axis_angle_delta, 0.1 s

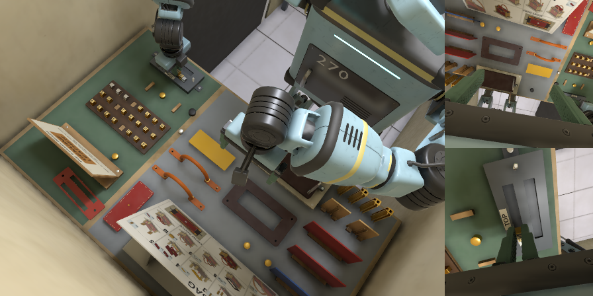R 226 -469 50, -9 1 -100, -100 2 9, 10. L 459 -60 399, 0 0 -100, 0 -100 0, 110. Base. Camera 729 6 1115, -33 -16 -93, -62 78 9

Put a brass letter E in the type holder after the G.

right position: 0.1 0.1 -0.2; gripper: 0.0
left position: 0.0 0.0 0.0
base: 0.0 0.0 0.0
